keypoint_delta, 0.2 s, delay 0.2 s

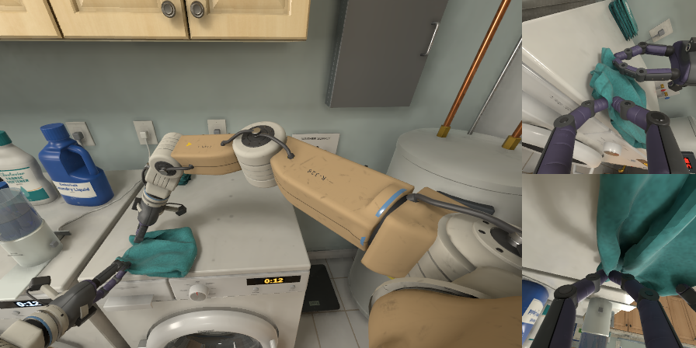R -342 454 411, -52 85 -1, 22 13 -97, 0, tips 0 -9 147, 0 7 148. L -330 462 309, 16 40 90, 54 -80 26, 1, tips 0 10 144, 0 -7 143. Base. Head -45 31. Camera 499, 0 52 85, 100 0 0

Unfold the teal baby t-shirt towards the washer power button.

R504483508498498499502501501t500524487i500468480 L506490496495491504497483508t500485493i500521489 B500500500
